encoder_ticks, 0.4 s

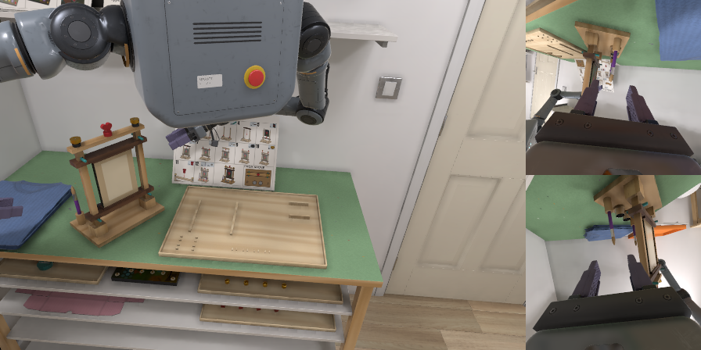R joints 24 31 -48 92 -50 6 23, 426 21 1021, 5 91 -42, -100 5 -1, 50. L joints -23 82 -46 74 21 66 48, 262 507 979, 41 -81 -41, 89 45 0, 50. Torso joints 691. Base. Camera -728 248 1593, 75 -40 -52, -44 -90 5
2323,2404,1505,3093,1484,2116,2313,50,1791,2976,1529,2884,2291,2801,2590,50,691,0,0,2048

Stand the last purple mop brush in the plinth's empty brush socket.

2322,2431,1524,3131,1468,2124,2339,50,1791,2976,1530,2884,2291,2802,2590,50,691,0,0,2048
